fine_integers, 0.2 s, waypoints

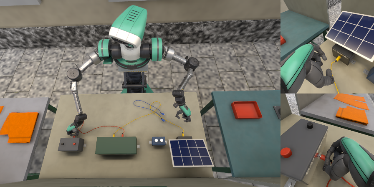R 650 -478 35, 47 0 -88, -1 -100 0, 0, tips 17 39 105, 20 50 106, 7 44 64, -10 41 57, -21 41 52. L 570 372 160, 41 -23 -88, -50 -87 0, 16, tips 17 -25 106, 17 -69 108, 6 -44 74, -10 -41 66, -22 -39 60. Base. Camera 860 95 1211, -44 -2 -90, 1 100 -3
65045,-47782,3544,-30459,136,-7622,0,1745,3886,10483,1983,4951,10598,678,4357,6402,-953,4121,5723,-2114,4061,5205,56995,37236,15993,28393,-7548,7056,1589,1716,-2529,10624,1731,-6870,10769,629,-4366,7404,-1019,-4059,6627,-2170,-3872,5981,0,0,0

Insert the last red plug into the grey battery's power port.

64898,-47841,3618,-30457,146,-7644,34,1856,4398,10188,2062,4426,10323,676,4448,6341,-963,4148,5669,-2063,4054,5199,56845,37225,16113,28392,-7553,7084,1618,1717,-2524,10626,1720,-6948,10748,628,-4365,7394,-1024,-4072,6581,-2142,-3865,5984,0,0,0
